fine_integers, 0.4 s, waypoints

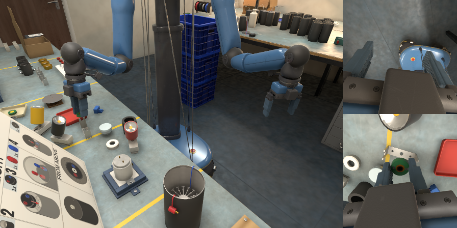R 436 -407 104, 16 -8 -98, -64 -77 -4, 33. L 524 364 94, 0 0 -100, 0 -100 0, 94. Base. Camera 1173 -142 560, -82 10 -56, 13 99 -1
43610,-40693,10402,29242,-10613,2727,3263,52358,36446,9386,31410,0,-9,9400,0,0,0

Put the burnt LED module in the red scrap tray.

29984,-49377,7521,29004,-10466,1435,2779,52365,36456,9376,31416,0,-5,9400,-14,2,0
